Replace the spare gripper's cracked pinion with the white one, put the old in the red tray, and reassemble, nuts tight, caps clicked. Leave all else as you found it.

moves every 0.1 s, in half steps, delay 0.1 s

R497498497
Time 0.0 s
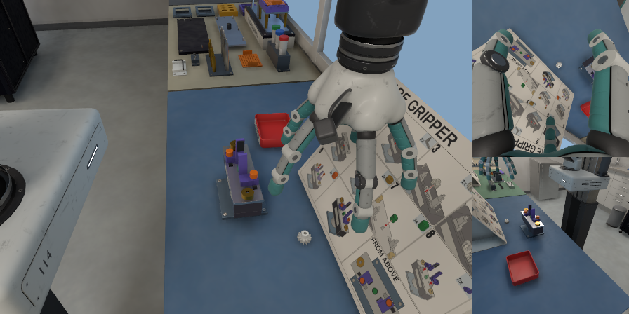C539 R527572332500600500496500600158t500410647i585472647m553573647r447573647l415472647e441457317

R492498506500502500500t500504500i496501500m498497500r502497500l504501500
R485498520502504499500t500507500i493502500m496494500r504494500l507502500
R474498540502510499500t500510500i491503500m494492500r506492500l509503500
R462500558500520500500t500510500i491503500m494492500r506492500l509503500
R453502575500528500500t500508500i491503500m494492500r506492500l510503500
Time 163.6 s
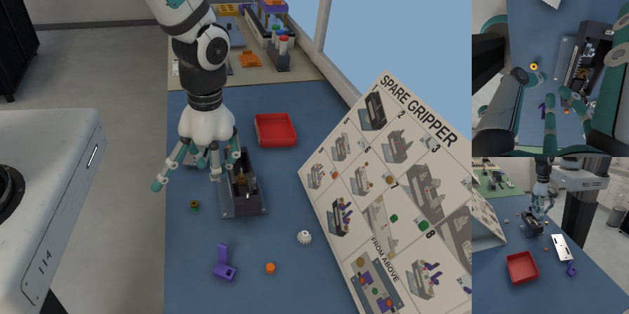C539 R484606375500600500568500427028t500478647i613463629m513518647r487518647l389464631e440460336

R553466516500584500500
R550476516500570500500
R546488514502552499500
R532502510502534499500
R515516503500518500500
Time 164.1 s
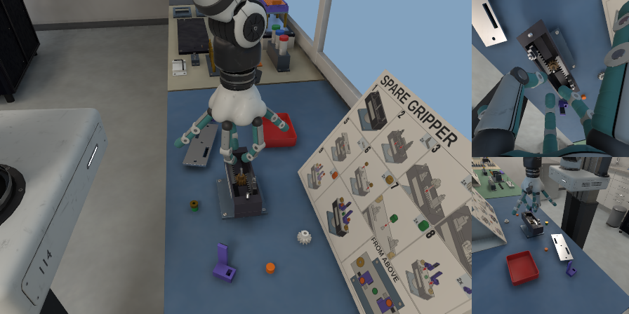C539 R496602379500600500517500401028t500478647i613463629m513518647r487518647l389464631e444462337

R503518500500508500500
R499508498
hold
hold
R497512497t500501499m499499499r501499499l498499498
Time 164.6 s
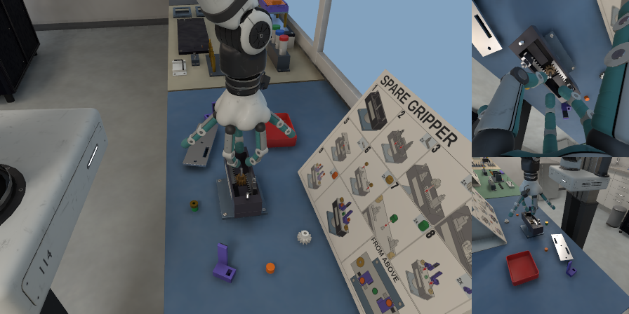C539 R497604379500600500514500401028t500478647i613463629m513518647r487518647l389464631e446463338

R499528498t500504498i499501501m498497498r503496498l499499499
R499536498t500501500i500500499m499499500r502498500l498499498
R499534498i500500499r501499500
R497532497t500504499i498500502m498497499r502497499l501500500
R497532497t500500501i501499500m500500501r500499500l499499498
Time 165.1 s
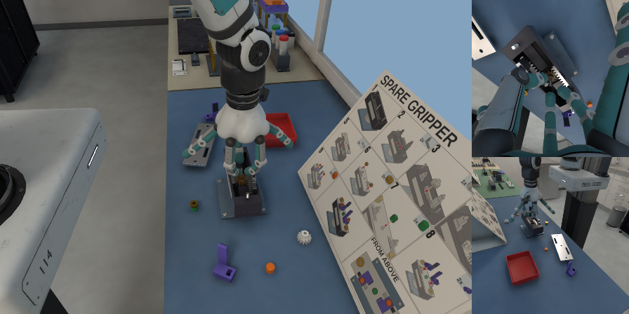C539 R497613379500600500514500401022t500481646i612464629m511516646r489515646l389464631e451467342

R499526498t500501499m499499499r501499499l498499498
R499518498t500499501i501500499m500500501r499501501l498499498
R499508498l497499497
R499502498l496499496
Rm502501501l496499496
Rm503501501r498502501
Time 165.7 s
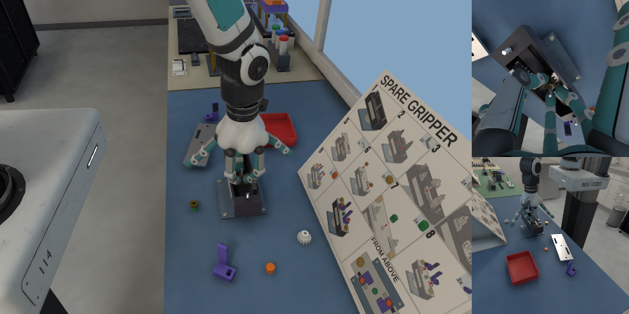C539 R497617379500600500514500401020t500481647i613463629m509515646r490514646l390464632e454469344

Rt500502500m501499501r500500501l497499497
Rt500505500m499496501r502497501
Rt500505500m498496500r502496500
Rt500505500m497495500r503495500
Rt500505500r503495500
Rt500503498i499500501m499497498r501498498
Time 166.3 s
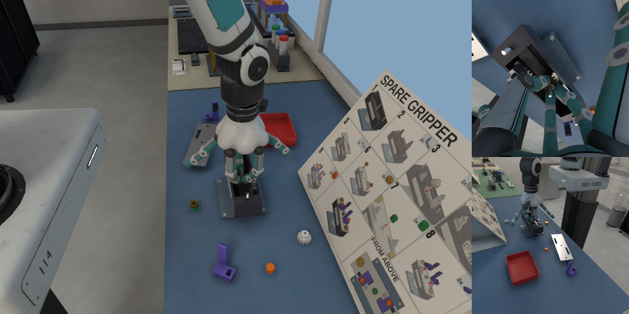C539 R497617379500600500514500401012t500486648i613463629m508512648r492511648l390464632e454469344

Rt500506496i496501504m497495496r503496496l499500499
Rt500509494i494502505m495492494r504493495l503501503
Ri494502505m495492495l506502505
R499498498i494502505l506502505
R499496498i494502505l506502504
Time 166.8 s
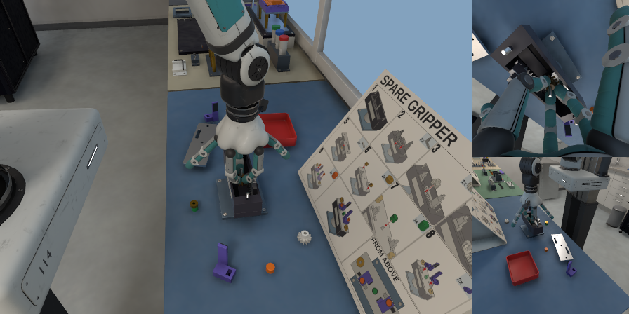C539 R497618379500600500514500401012t500487647i606465635m508512647r492512647l395466636e454469344

R499494498500504497500t500507496i494502505m496493496r504494496l505502503
R499492498499508498500t500506497i494502504m496494496r503496497l504501503
R499492498500516500500t500505497l506502504
R499494498500524500500i497501502r502497498l505502503
R499498498502528499500i496501502l501500500
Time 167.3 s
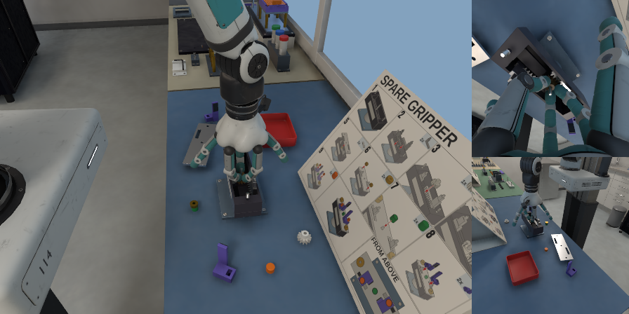C539 R497616379500600500502500400011t500487646i598468641m508512647r493510646l404469642e453469344

R499498498502526499500l501500500
R497494497l502501501
R499490498500502500500i497501502l504501502
R499484498
R499478498i497501501l503501501
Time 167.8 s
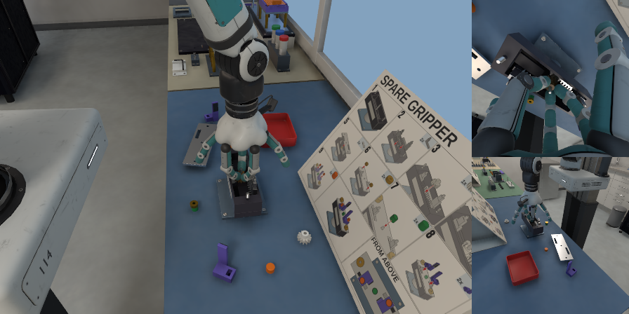C539 R497615379501600500491500400011t500487646i593469643m508512647r492510646l407469643e452468343

R497474497i499501500m497494497
R497472497
R499472498i499501500
R497472500
R498468501
